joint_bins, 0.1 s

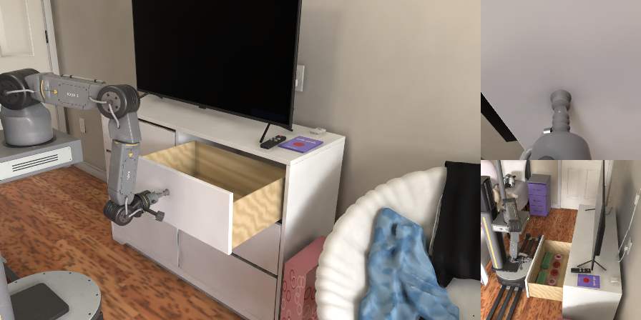R joints 62 86 -8 101 -63 -100 87, 365 -317 118, 100 0 0, 0 -1 -100, 0. Torso joints 468. Camera -475 -1344 747, 72 60 -36, 65 -76 3

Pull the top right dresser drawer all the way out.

131 127 130 128 125 130 127 0 128
